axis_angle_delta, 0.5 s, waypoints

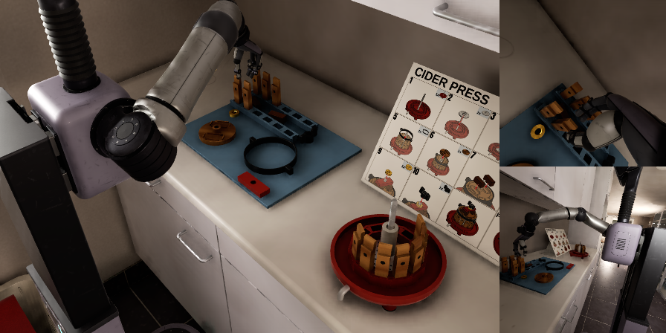R 549 171 133, -25 0 -97, 97 -1 -25, 27, tips 13 20 105, 20 59 105, 6 59 105, -8 33 56. Base. Camera -233 -893 868, 46 63 -63, 78 -63 -7

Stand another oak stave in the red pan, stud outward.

position: 0.0 -0.3 0.1; rotation: 0.98 -0.07 -0.17 0.2; gripper: 2.7; thumb: 0.0 0.0 0.0; index: 0.0 0.0 0.0; middle: 0.0 0.0 0.0; ring: 0.0 0.0 0.0
base: 0.0 -0.2 0.0
